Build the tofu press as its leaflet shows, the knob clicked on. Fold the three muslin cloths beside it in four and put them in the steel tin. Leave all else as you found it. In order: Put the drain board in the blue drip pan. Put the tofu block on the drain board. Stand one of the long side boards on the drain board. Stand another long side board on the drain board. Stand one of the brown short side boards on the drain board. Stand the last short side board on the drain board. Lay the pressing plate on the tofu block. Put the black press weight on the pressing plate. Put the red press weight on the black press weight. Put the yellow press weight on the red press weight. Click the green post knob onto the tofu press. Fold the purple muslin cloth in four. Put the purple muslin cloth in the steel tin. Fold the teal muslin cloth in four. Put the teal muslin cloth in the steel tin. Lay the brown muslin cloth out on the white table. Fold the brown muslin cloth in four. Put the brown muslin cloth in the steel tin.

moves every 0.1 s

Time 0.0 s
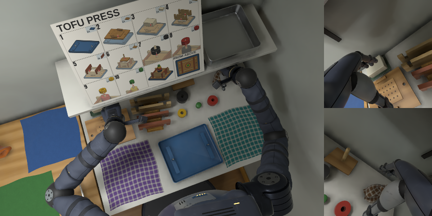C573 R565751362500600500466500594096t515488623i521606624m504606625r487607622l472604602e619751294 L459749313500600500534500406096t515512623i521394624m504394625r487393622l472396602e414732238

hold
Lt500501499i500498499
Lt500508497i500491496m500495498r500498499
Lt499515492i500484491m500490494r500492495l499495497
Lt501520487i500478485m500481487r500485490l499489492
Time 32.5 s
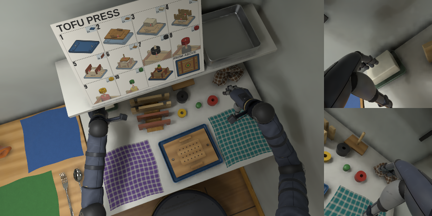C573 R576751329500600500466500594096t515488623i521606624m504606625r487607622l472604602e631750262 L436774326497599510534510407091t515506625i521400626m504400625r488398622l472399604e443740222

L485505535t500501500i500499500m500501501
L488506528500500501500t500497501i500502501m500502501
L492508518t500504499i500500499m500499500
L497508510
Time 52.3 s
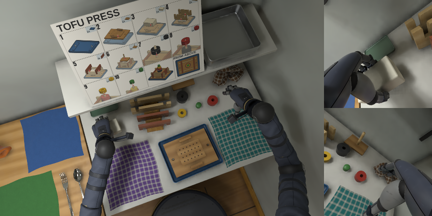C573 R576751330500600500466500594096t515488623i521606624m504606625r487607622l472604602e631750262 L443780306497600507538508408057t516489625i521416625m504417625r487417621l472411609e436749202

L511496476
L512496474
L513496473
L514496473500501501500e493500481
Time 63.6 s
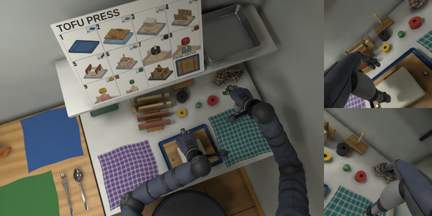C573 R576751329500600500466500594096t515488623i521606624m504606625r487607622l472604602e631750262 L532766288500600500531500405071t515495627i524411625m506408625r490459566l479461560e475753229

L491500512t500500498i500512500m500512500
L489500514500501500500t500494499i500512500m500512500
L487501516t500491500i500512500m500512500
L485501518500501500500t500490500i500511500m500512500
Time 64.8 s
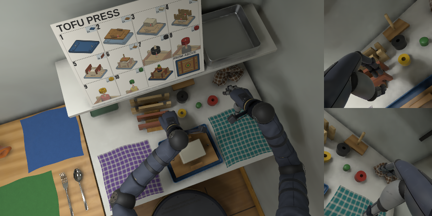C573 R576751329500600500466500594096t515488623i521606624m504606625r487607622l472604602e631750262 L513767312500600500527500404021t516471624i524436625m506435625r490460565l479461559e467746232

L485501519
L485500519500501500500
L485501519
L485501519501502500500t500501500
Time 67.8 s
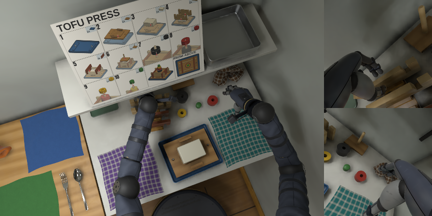C573 R576751329500600500466500594096t515488623i521606624m504606625r487607622l472604602e631750262 L488775345500600500520500402026t515474624i523433626m506433625r490460566l479461559e472731243

L499506500
L500504500
hold
hold
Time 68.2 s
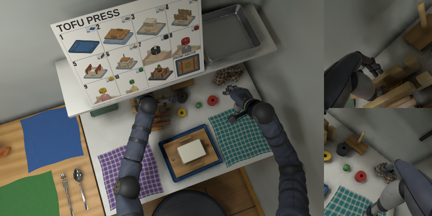C573 R576751329500600500466500594096t515488623i521606624m504606625r487607622l472604602e631750262 L488777345500600500520500402026t515474624i523433626m506433625r490460566l479461559e472732243

hold
Lt500495500i500505500m500504500
Lt500494500i500506500m500505500
Li500506500m500505500
Lt500495500i500506500m500505500
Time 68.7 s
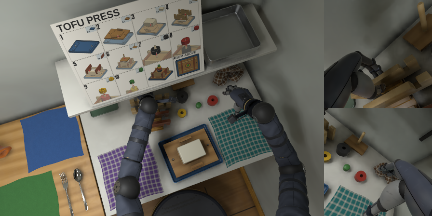C573 R576751329500600500466500594096t515488623i521606624m504606625r487607622l472604602e631750262 L488777345500600500520500402016t515469625i523439626m506437625r490460566l479461559e472732243

Lt500495500i500506500m500505500
Lt500495500i500506500m500505500
Lt500500499i500502499m500505500
Lm500503500
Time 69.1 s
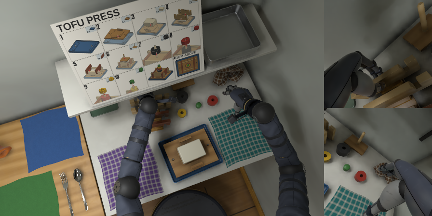C573 R576751329500600500466500594096t515488623i521606624m504606625r487607622l472604602e631750262 L488777345500600500520500402009t515467625i524443626m506442626r490460566l479461559e472732243

Lt501486495i499508497m500505497r500500499l500500499
Lt503473490i498513495m499509494r500500497l500500497
Lt504465484i497517493m499513492l501500497
Lt504467485i496517493r500500497
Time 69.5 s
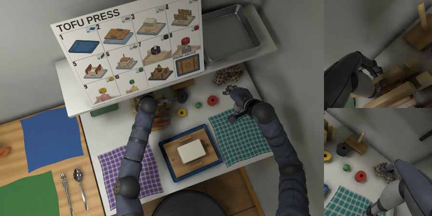C573 R576751330500600500466500594096t515488623i521606624m504606625r487607622l472604602e631750262 L488777345500600500520500402007t515465624i525444625m506443625r490460564l478461558e472732243

Lm499514493r500500497l501499498
Ll501499498
Lr500500497l500500498
Lm497514492r500500497l500500498
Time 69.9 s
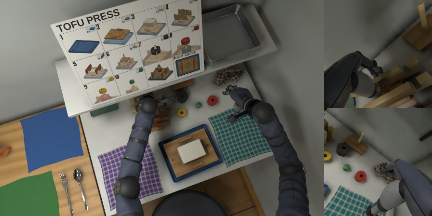C573 R576751329500600500466500594096t515488623i521606624m504606625r487607622l472604602e631750262 L488777345500600500521500402006t515464624i525444626m508443625r490460560l479460554e472732243

L500497500
L500493500t505468485r500499497l500499498e495495501
L500489500
L499487499
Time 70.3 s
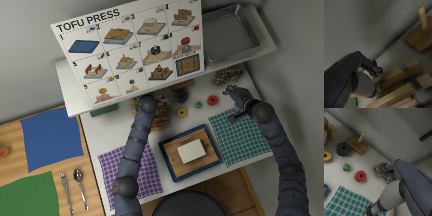C573 R576751330500600500466500594096t515488623i521606624m504606625r487607622l472604602e631750262 L488774345499600500520500402006t514464624i525444626m505443625r491459557l479459552e471730243

L500486499i495518492r499499499l500499499
L500484499502500500500
L500483499504500500500
L500482498506500501500m500514493r500499499
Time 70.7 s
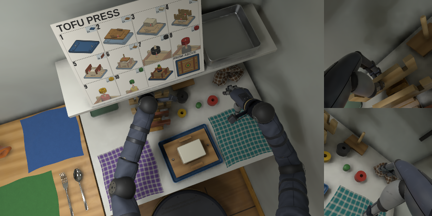C573 R576751330500600500466500594096t515488623i521606624m504606625r487607622l472604602e631750262 L488767345499600504520504402006t514464624i520443626m505444624r490458556l478458551e468730243

L501479498507500502500
L501478497508500502500
L502480496508500501500
L503483494506500501500
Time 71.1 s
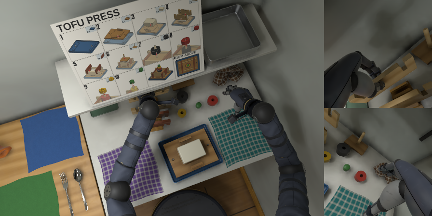C573 R576751330500600500466500594096t515488623i521606624m504606625r487607622l472604602e631750262 L488760344497599515520515403006t515464624i520443626m504444624r490457556l478458551e464732240

L508488489503499500500t504469486
L512494484500498500500
L517498479498497500500
L519499476497497499500
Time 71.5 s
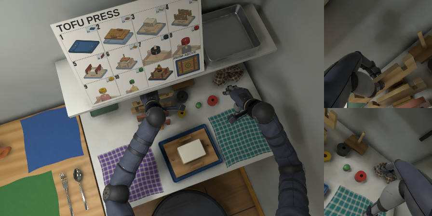C573 R576751330500600500466500594096t515488623i521606624m504606625r487607622l472604602e631750262 L494756336496599516524516404006t514464624i520443626m504444624r490457556l478458551e463735238

L521500474496497499500
L520500474496497499500
L521499474497497499500e503505498
L521500473496497499500t503469486m501512494
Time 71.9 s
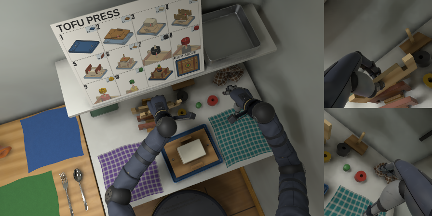C573 R576751330500600500466500594096t515488623i521606624m504606625r487607622l472604602e631750262 L503756325497599511528512405006t514464624i520443626m504444624r490457556l478458551e464739236

L521500474496497499500
L521500474496497499500
L521500474497496500500
L522501475497497500500
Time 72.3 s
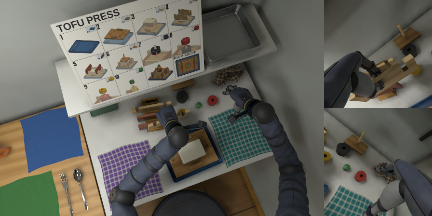C573 R576751330500600500466500594096t515488623i521606624m504606625r487607622l472604602e631750262 L511756315498600507533507406006t514464624i520443626m505444625r490457556l478458551e467742235

L523501476497497499500
L523502476497497499500
L524502478497498499500
L523503479497498499500t502469486m500513493e512503501
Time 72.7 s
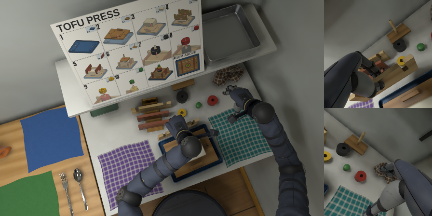C573 R576751329500600500466500594096t515488623i521606624m504606625r487607622l472604602e631750262 L522758304499600503537503407006t514464624i520443626m506444625r490457556l478458551e473745235

L521503481e507498503
L518502484498499500500e503494505
L514504487498499500500e500492506
L511506490499499499500e497493505
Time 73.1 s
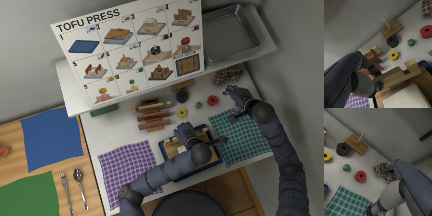C573 R576751329500600500466500594096t515488623i521606624m504606625r487607622l472604602e631750262 L529760297499600500539501408006t511464624i520444626m507443625r490457556l478458551e475743236

L506509493e498498501
L503511495t505469486m498515492
L502512497
L501511498
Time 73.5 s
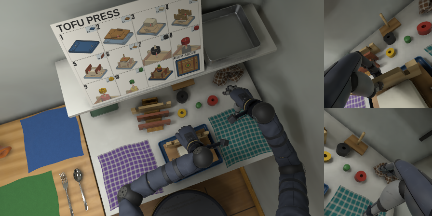C573 R576751329500600500466500594096t515488623i521606624m504606625r487607622l472604602e631750262 L531764295500600500539500408006t511464624i520444626m507443625r490457556l478458551e474744236

L500509499
L500507499
Lt506469486
hold
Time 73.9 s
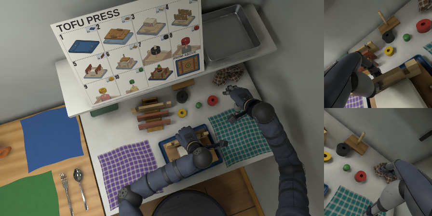C573 R576751330500600500466500594096t515488623i521606624m504606625r487607622l472604602e631750262 L531767295500600500539500408006t512464624i520444626m507443625r490457556l478458551e474746235

hold
L500500500500498500500
L500500500500496500500
L501500500501495500500
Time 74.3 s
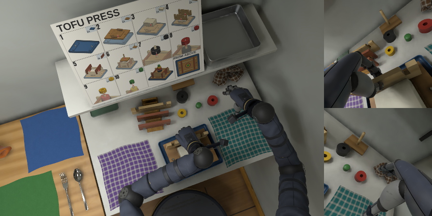C573 R576751329500600500466500594096t515488623i521606624m504606625r487607622l472604602e631750262 L531767295500600500542500409006t512464624i520444626m507443625r490457556l478458551e475746235

L501500500501495500500t507469486m498516491
L501501500501496499500e501498502
L501502500501497499500
L500502501501498500500i500516493m496517490e497495503
